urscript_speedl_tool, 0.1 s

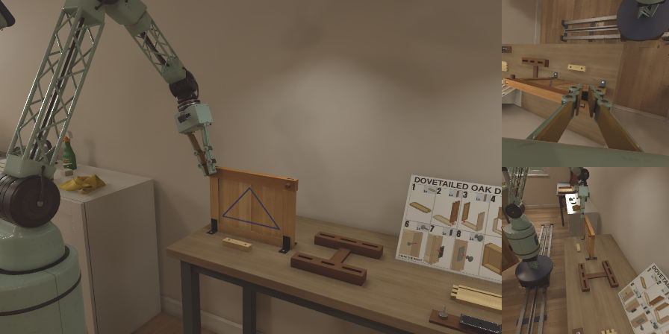R -158 417 1538, 30 91 -29, -78 41 47, 14. Base. Camera 673, 0 26 97, 100 0 0

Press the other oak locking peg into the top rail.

speedl(in_tool([0.000, 0.000, 0.000, 0.00, -0.06, 0.02]), a=5)
rq_move(176)
set_base([0.000, 0.000, 0.00])
